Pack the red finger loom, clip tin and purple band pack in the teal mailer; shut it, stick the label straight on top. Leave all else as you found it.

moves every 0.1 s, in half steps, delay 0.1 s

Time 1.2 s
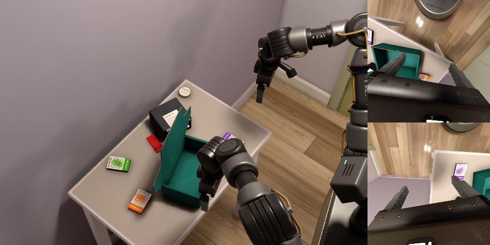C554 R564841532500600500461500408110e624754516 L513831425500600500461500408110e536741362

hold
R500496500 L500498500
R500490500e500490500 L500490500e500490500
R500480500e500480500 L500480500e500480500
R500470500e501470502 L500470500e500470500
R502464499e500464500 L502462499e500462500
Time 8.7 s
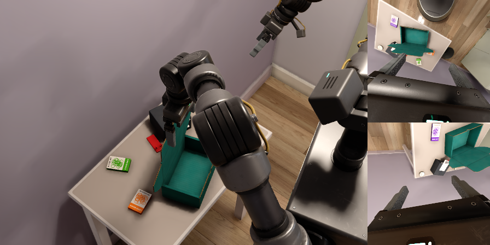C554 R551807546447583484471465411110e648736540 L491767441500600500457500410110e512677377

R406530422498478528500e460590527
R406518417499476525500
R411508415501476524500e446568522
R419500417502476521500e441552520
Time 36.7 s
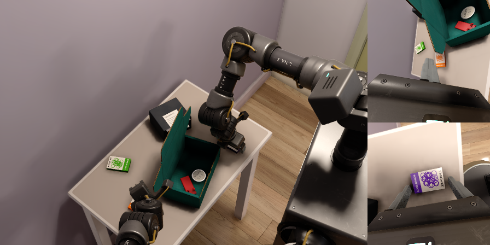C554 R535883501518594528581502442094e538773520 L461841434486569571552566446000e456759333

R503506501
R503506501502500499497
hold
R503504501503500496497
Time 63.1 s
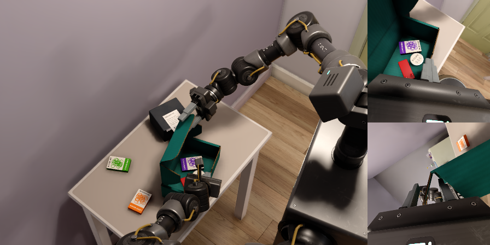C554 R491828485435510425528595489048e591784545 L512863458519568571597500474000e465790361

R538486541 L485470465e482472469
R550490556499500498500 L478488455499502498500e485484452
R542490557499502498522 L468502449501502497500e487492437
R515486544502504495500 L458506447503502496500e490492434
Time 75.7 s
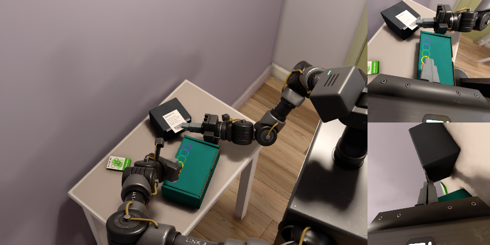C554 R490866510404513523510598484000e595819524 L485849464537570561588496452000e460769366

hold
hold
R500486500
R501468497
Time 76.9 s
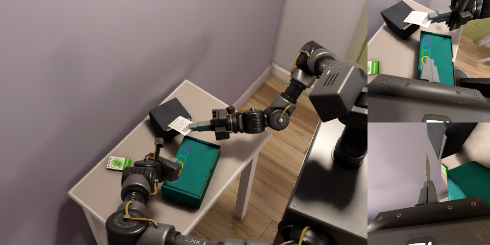C554 R498850496401515497516598489000e603806535 L485850464537570561588496452000e460769366

R531510391500458504500
R525526401499462507500
R516532423500468504500
R510528448499478503500
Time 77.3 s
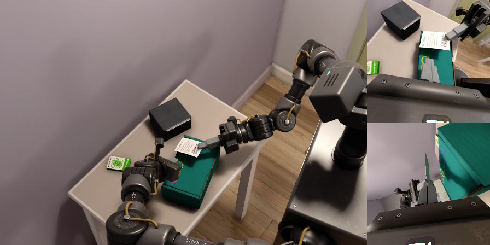C554 R505852475405513470515599493000e602807535 L485849464537570561588496452000e460769366

R503514474499488503500
R502506490
hold
R500500500
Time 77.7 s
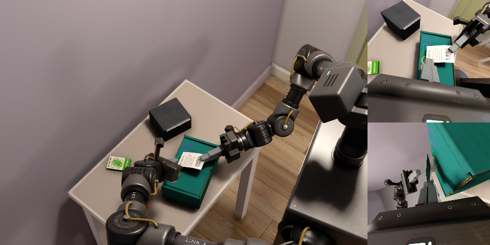C554 R506855468409511461514599494000e600809534 L485849464537570561588496452000e460769366

hold
R500506500
R499518498
R499526498 L504504504
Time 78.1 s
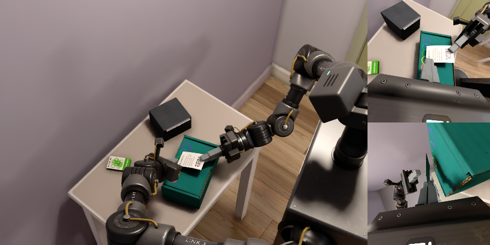C554 R506856468409511461514599494000e600809533 L485849464537570561588496452000e460769366

R498530496 L512514516
R499524498 L523528529
L533538540500498500500
L534542537e523530542
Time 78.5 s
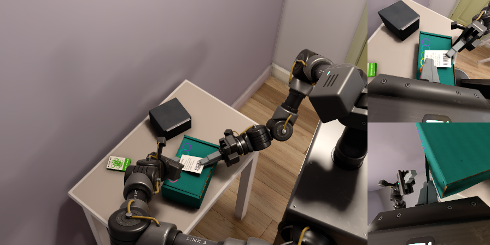C554 R506861468409511461514599494000e599812531 L487852467537570561588496452000e462771369

L525538528
L512532514
L505530506
L503528501
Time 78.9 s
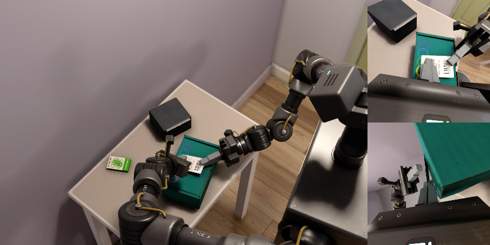C554 R506861468409511461514599494000e599812531 L492860473536570561588496453000e466777376

L503528501501500502500
L501520502
hold
hold
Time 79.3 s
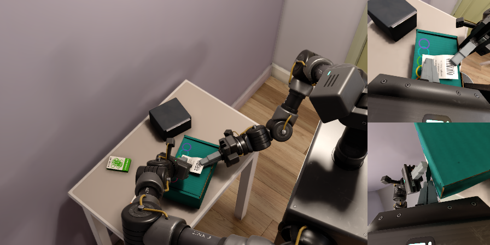C554 R506861468409511461514599494000e599812531 L493863474536569562588497452000e467780377

hold
hold
R502494499500498500515
R500488500
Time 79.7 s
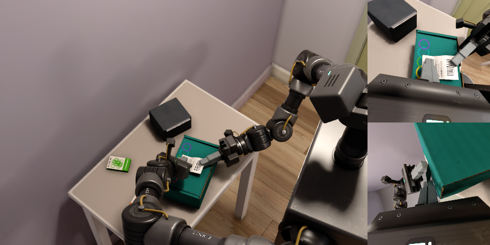C554 R506861468409511461514599494000e599812531 L493863474536569563588497452000e467780377

R502488499
R502496504
R516498510
R530498516500500500485
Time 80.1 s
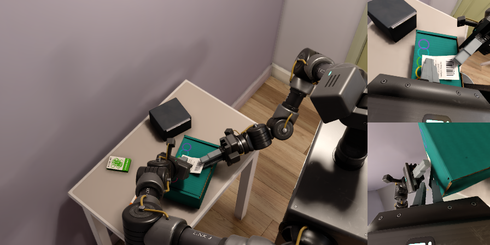C554 R507860468409511460514599495016e600811532 L493863474536569563588497452000e467780377

R539496521502502499500e527482514
R537496520504504496500
R520492514510508488500
R504492507517512480500
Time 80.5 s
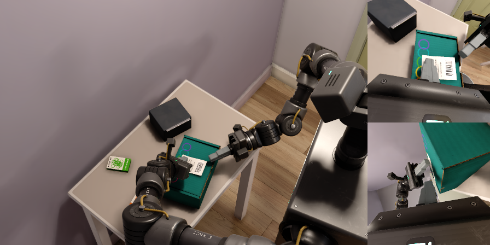C554 R514859471408514462517599497000e605808534 L493863474536569563588497452000e467780377

R495488503520514477500
R490490503520514477500
R479494499515510481500
R461500493510506488500
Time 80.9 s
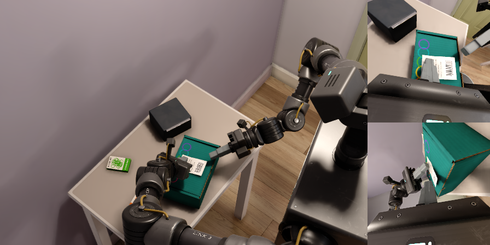C554 R514856472409532474531595507000e605804537 L493863474536569563588497452000e467780377

R437508484504502494500
R425516479e431516483
R439524485
R467530492
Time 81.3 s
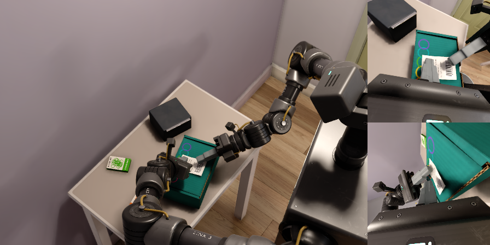C554 R501858468410536476535593510000e595806535 L493863474536569563588497452000e467780377

R496528496
R513522496
R525514492
R532508489
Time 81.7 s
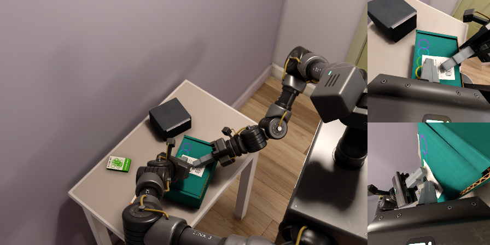C554 R501863467410536476535593509000e592809532 L493863474536569563588497452000e467780377

R538508486501500497500
R534506488
R521504492
hold
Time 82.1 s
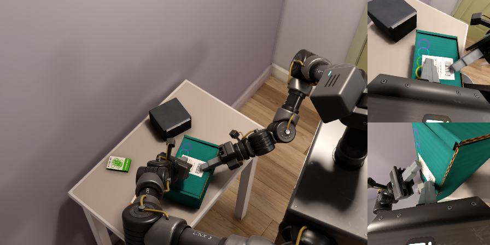C554 R507864465410536477535593510000e597812531 L493863474536569563588497452000e467780377

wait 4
R497502504
hold
hold
R487504506
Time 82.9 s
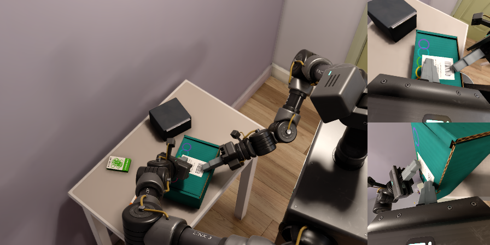C554 R508864465410537476535593510000e597812531 L493863474536569563588497452000e467780377

R476506510 L498518496
R467506514
R459506516e470490503
R457506517
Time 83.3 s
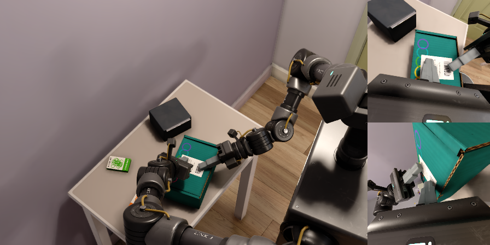C554 R505864466410536477535593510000e596811531 L493863474536569563588497452000e467781377

R459506516
R471506510
R481508507
hold
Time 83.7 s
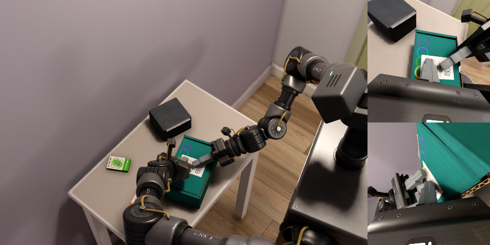C554 R500863468410537476535593510000e592809532 L493863474536569563588497452000e467781377

hold
R491486504
R495464507500500500540 L496514497
R513440518498500501540 L496502497
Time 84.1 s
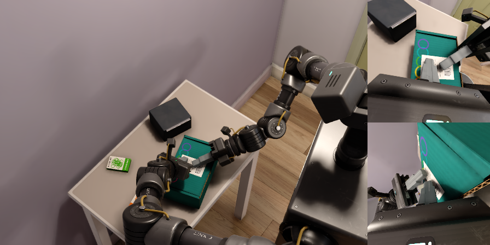C554 R499862468410537477536593510000e592809532 L493863474536569563588497452000e467781377

R540430532500500500540 L498484492496500500540
R559424542500500500540 L501460479497500499540
R564430544498498501540e565430542 L504440462500500500540
R553448534498498501538 L502442441500502500540
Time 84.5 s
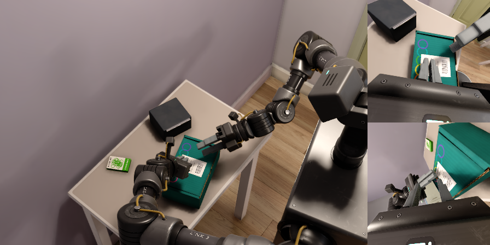C554 R507848475410537477536593509049e600800539 L493858471536570562588496453012e465777375

R536464523 L501450430499502498540
R517482512 L499464440499502498540
L500476460499502498532
L502490481
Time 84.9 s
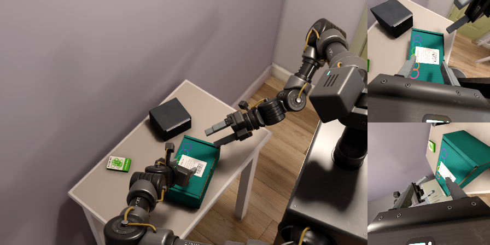C554 R514841480410537476536593509080e609790544 L493849459537570561588496452069e460769363

L502498495500500500500
L500500500
hold
hold
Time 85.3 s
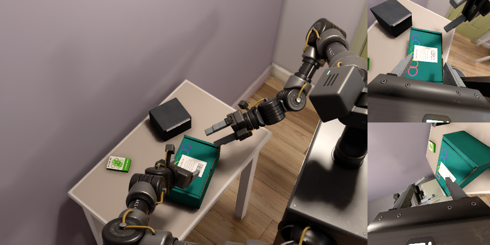C554 R514841480410537476536593509080e609790544 L493848457537570561588496452080e459768361

hold
hold
R502500499
R504500498
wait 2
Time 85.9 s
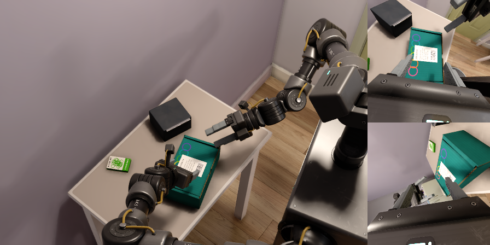C554 R514841480410537476536593509080e609790544 L493848457537570561588496452080e459768361

hold
hold
hold
hold
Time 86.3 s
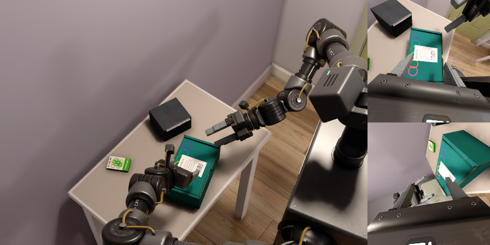C554 R514841480410537476536593509080e609791544 L493848457537570561588496452080e459768361

hold
hold
hold
hold
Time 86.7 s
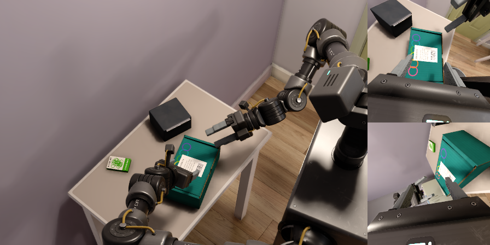C554 R514841480410537476536593509080e609791544 L493848457537570561587496452080e459768361

done
